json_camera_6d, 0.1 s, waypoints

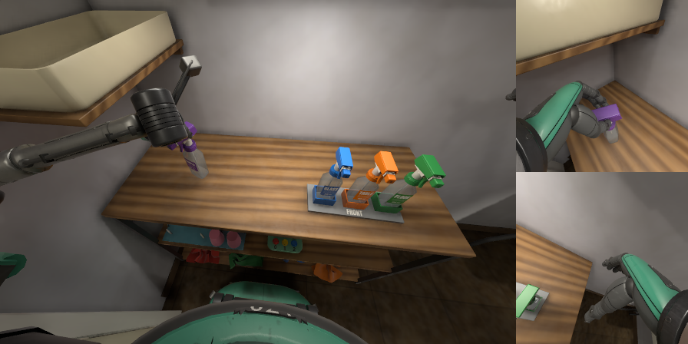R 545 -123 337, 1 62 78, 28 -75 60, 96, tips 15 -12 123, 21 106 124, 4 106 125, -13 107 122, -28 104 102. L -200 -105 449, 12 12 99, 90 40 -16, 21, tips 14 -26 124, 25 -61 126, 7 -63 125, -10 -43 56, -22 -42 51. Base. Camera 545, -1 -62 -78
{"right": {"position": [0.545, -0.123, 0.337], "rotation": [-0.961, -0.210, 0.181, 0.277, -0.752, 0.598], "gripper": 0.096, "thumb": [0.015, -0.012, 0.123], "index": [0.021, 0.106, 0.124], "middle": [0.004, 0.106, 0.125], "ring": [-0.013, 0.107, 0.122], "little": [-0.028, 0.104, 0.102]}, "left": {"position": [-0.200, -0.105, 0.449], "rotation": [0.412, -0.909, 0.065, 0.904, 0.398, -0.160], "gripper": 0.021, "thumb": [0.014, -0.026, 0.124], "index": [0.025, -0.061, 0.126], "middle": [0.007, -0.063, 0.125], "ring": [-0.010, -0.043, 0.056], "little": [-0.022, -0.042, 0.051]}, "base": [0.000, 0.000, 0.000]}

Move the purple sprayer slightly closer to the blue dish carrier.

{"right": {"position": [0.545, -0.124, 0.337], "rotation": [-0.961, -0.210, 0.181, 0.277, -0.754, 0.595], "gripper": 0.096, "thumb": [0.015, -0.012, 0.123], "index": [0.021, 0.106, 0.124], "middle": [0.004, 0.106, 0.125], "ring": [-0.013, 0.107, 0.122], "little": [-0.028, 0.104, 0.102]}, "left": {"position": [-0.230, -0.083, 0.445], "rotation": [0.313, -0.940, 0.136, 0.944, 0.292, -0.154], "gripper": 0.006, "thumb": [0.018, -0.050, 0.116], "index": [0.022, -0.048, 0.121], "middle": [0.005, -0.053, 0.120], "ring": [-0.010, -0.043, 0.056], "little": [-0.021, -0.041, 0.051]}, "base": [0.000, 0.000, 0.000]}
